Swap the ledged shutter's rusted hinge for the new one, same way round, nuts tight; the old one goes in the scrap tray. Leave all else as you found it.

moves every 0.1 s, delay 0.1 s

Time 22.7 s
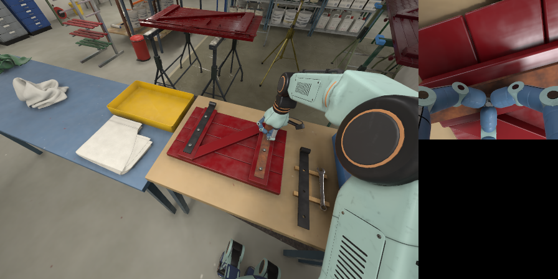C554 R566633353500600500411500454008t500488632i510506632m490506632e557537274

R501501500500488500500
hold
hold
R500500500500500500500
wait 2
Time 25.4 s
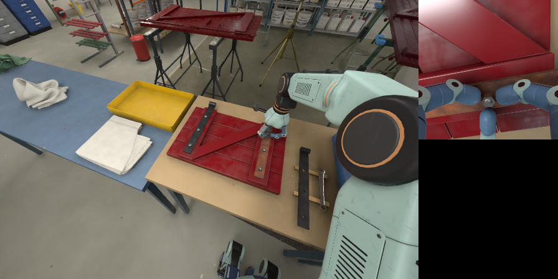C554 R566633353500600500594500534020t500482633i515509632m484509632e557537274

R500500500500559499500
R500500500500559499500
R500500500500559499500
R500500500500559500500
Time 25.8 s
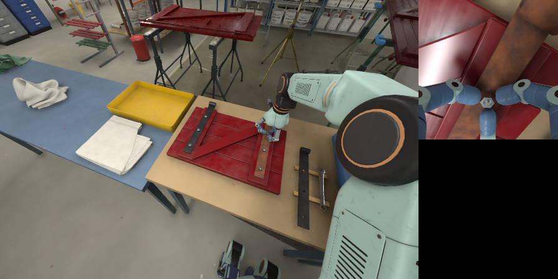C554 R566633353500600500585500447020t500482633i515509632m484509632e557537274

R500500500500558500500
R500500500499554499500
R499500500499534499500
R499500500500512500500
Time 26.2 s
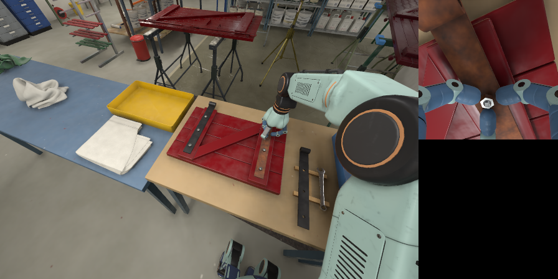C554 R566633353500600500519500402020t500482633i515509632m484509632e557537274

hold
hold
R500500500500499500500t500505500i496498500m504498500
R500500500500495500500
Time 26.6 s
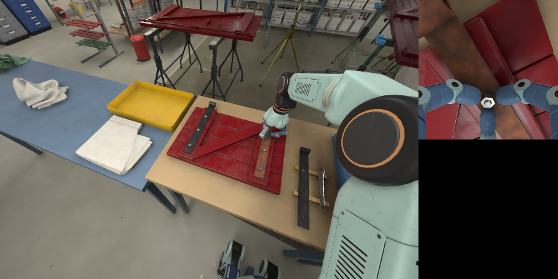C554 R566633353500600500515500401019t500482633i515509632m484509632e557537274

R500500500500483500500t500505500i496498500m504498500
R500500500500469500500t500502500i496497500m504498500
R500500499500455501500t500499500i496497500m501500500
R500500499500446501500t500503497i497498497m504498497
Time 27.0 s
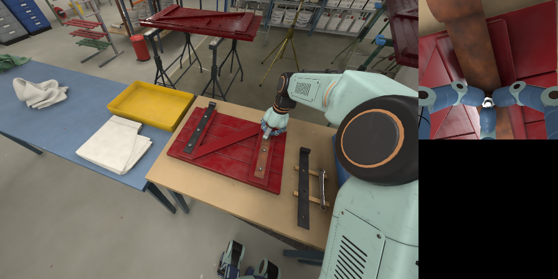C554 R566633353500600500548500412011t500487633i511507633m488507633e557537274

R500501500501442501500t500507495i493496494m507496494
R500501500501442501500t500510494i490495491m510494492
R500500499500442500500t500508495
R501500499500440500500
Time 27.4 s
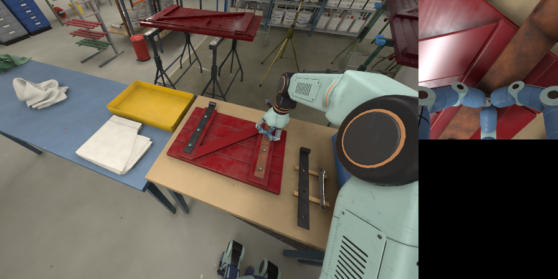C554 R566633353500600500600500491008t500488632i511505632m490507631e557537274

R501500500500440501500m508494494
R500500500500441501500
R500500500500441501500
R500500500500442501500
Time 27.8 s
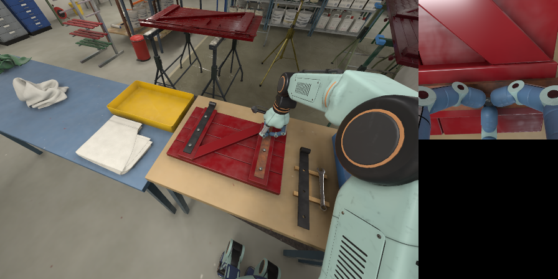C554 R566633353500600500576500565008t500488632i511505632m491507631e557537274

R501500499501441501500i489496492m507493494
R501500499501440501500
R501500499500441500500
R500500500500441500500
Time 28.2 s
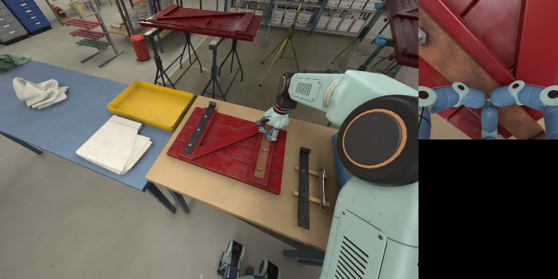C554 R566633353500600500486500599008t500488632i511505632m491507631e557537274

R500500499500441501500
R501500499500441501500
R501500499500442500500t500506496i489496492m507492494
R501500499500441500500
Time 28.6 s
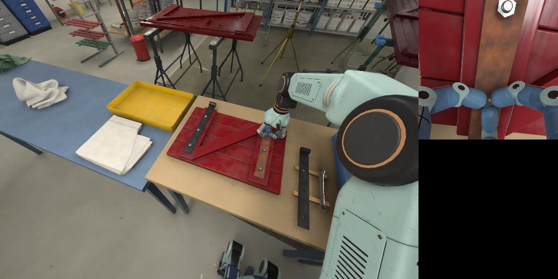C554 R566633353500600500420500560008t500489631i511506632m490507631e557537274

R501500499500440501500
R501500499500441501500
R501500499500441501500
R501500500501445500500
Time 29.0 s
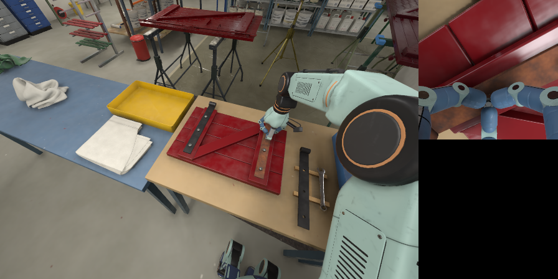C554 R566632353500600500407500464008t500489632i510506631m489507632e557537274

R501501500501465500500t500506497m508491493
hold
hold
hold
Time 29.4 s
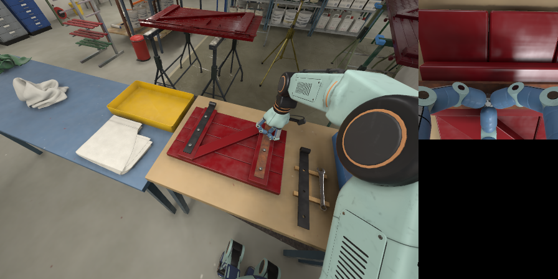C554 R566632353500600500422500437008t500488632i510506631m489507632e557537274

R500500500500500500500
hold
hold
hold
R501501500500502500500t500504498i494497496m505495496
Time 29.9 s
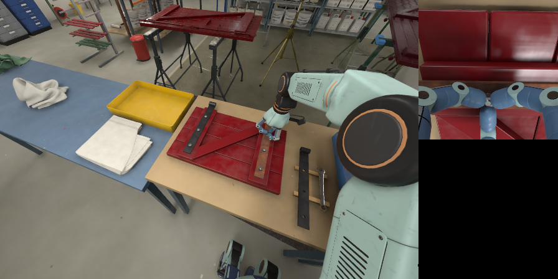C554 R566632353500600500422500437008t500488632i510506631m489506632e557536274

R501501500500505500500t500501499i499500499m501499499
R501501500499517500500t500498500i502501500m499501500
R501501500499531500500t500496500i504502500m497502500
R501501500500544500500t500495500m496502500
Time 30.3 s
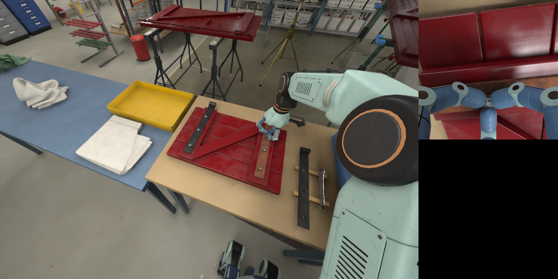C554 R566632353500600500412500453010t500487632i510506631m488507632e557537274

R500501500500555499500
R500500500500558499500
R500500500500558499500i501501500
R500500500499560500500t500499501i501501501
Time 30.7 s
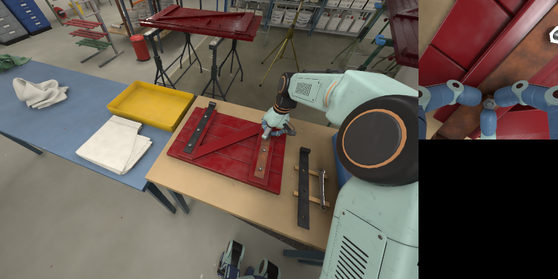C554 R566632353500600500405500533017t500483632i514508631m485509632e557537274

R499500500499558500500i501501501
R500500500500559499500i501500501
R500500500500559499500
R500500500500558500500
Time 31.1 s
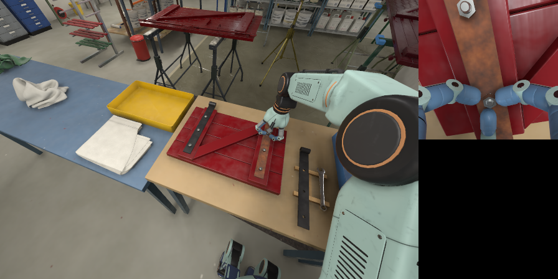C554 R566632353500600500477500597019t500482633i515509632m485509632e557537274

R500500500500559500500
R500500500500559499500
R500500500500558499500
R500500500500559500500
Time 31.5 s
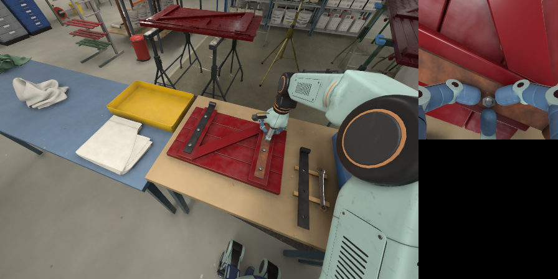C554 R566633353500600500562500579019t500482633i515508632m485509632e557537274

R500500500500559500500
R500500500499559500500
R499500500499558499500
R500500500500558499500
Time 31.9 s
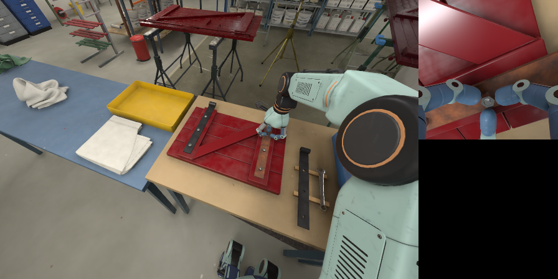C554 R566633353500600499600500501019t500482633i515508632m485509632e557537274

R500500500500559499500
R500500500500559499500
R500500500500559499500
R500500500500558500500
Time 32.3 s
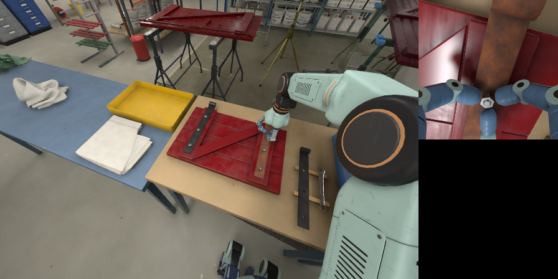C554 R566633353500600500571500430019t500482633i515508632m485509632e557537274

R500500500500555500500
R500500500500534499500
R499500500500511499500
R499500500500502500500
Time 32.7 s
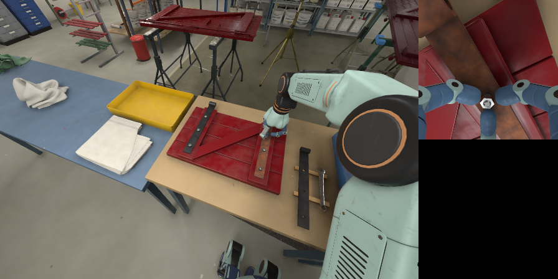C554 R566633353500600500515500401019t500482633i515508632m485509632e557537274

hold
Rt500505500i496498500m504498501
R500500500500499500500
R500500500500498500500t500505500i496498500m504498500
R500500500500494500500t500500499i496497500m505497500
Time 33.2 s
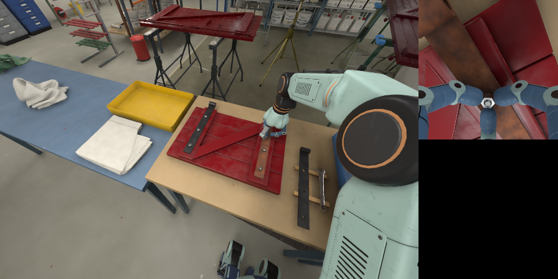C554 R566633353500600500516500401012t500486633i512507633m488507633e557537274

R500500500500487500500t500499500i500499500m502498500
R500500500500476500500t500503498i496498497m504497497
R500500500500465501500t500507496i493496494m508496493
R500500500500455501500t500508495i491494492m510495492
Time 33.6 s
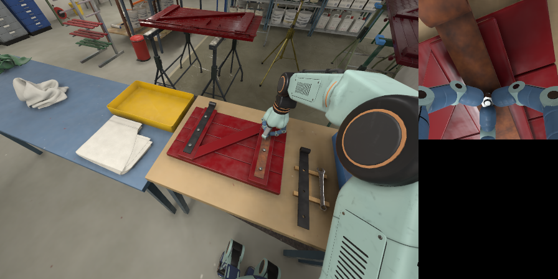C554 R566632353500600500536500407010t500486633i511506633m489506634e557537274

R501500500500448500500t500508495i490494492m510495492
R501500500500443500500
R501500500500442501500
R501500500500444501500
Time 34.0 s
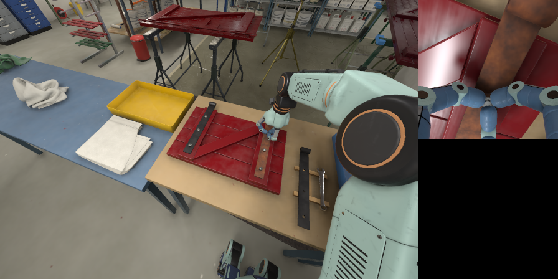C554 R566632353500600500595500468008t500488632i511506632m490506632e557537274

R500500500500444501500
R500500500500443501500
R501500500501443501500
R501500500501443501500
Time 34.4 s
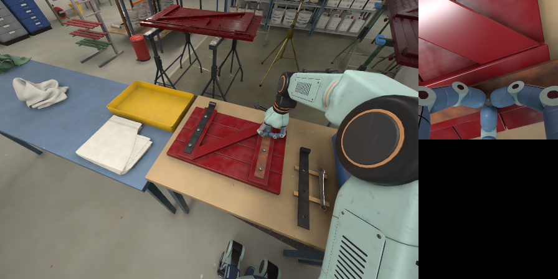C554 R566632353500600500591500541008t500488632i511506632m491506632e557537274

R500500499500443500500
R500500499500443500500
R501500499500444501500m508494494
R501500499500444501500
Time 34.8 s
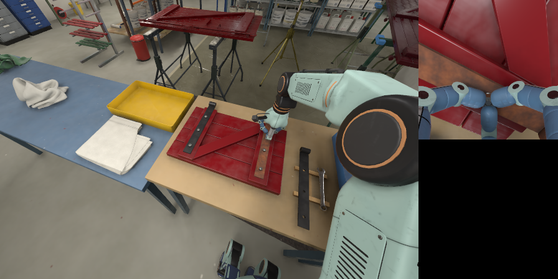C554 R566632353500600500527500596008t500488632i511506632m491507632e557537274

R501500499500443501500
R501500499500443500500
R501500499500443500500
R501500499500442501500
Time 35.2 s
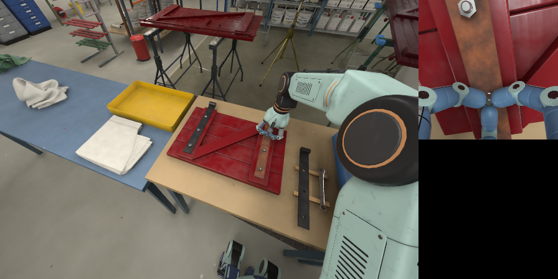C554 R566632353500600500446500584008t500489632i511506632m491507632e557537274

R501500499500443501500
R501500499500443500500
R501500499500444500500
R501500499500443501500
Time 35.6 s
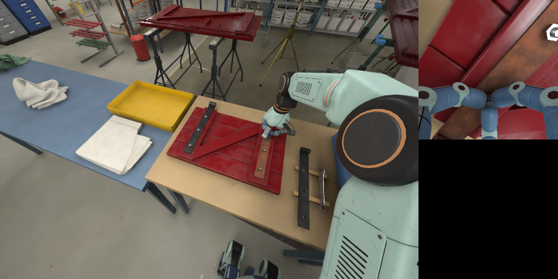C554 R566632353500600500401500513008t500489632i511506632m490507632e557537274

R501500499500444501500t500505497i489494492m509492493
R501500499501444501500
R501500500501447501500
R501499500500467500500
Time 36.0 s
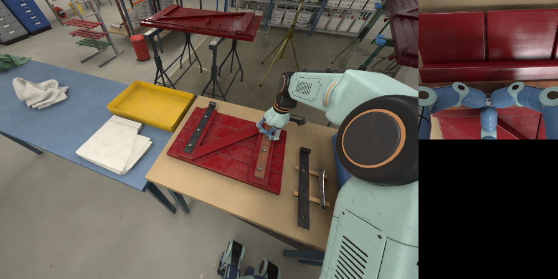C554 R566632353500600500433500426008t500488632i510506632m490506632e557537274

R501498500
R501495500
R501492500
R500486499501503500500
